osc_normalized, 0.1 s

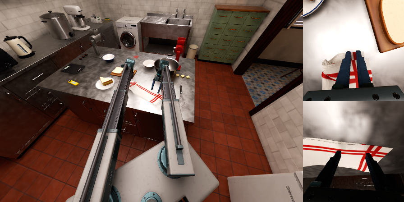R 583 -392 36, -20 43 -88, -91 -42 -1, 60. L 843 -228 18, 25 16 -95, 54 -84 0, 12. Camera 29 -39 702, 54 -31 -78, -49 -87 0

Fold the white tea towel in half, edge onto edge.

[0.001, 0.002, 0.002, 0.000, 0.000, 0.000, -0.51, 0.002, 0.001, -0.006, -0.014, 0.017, 0.007, 0.69]
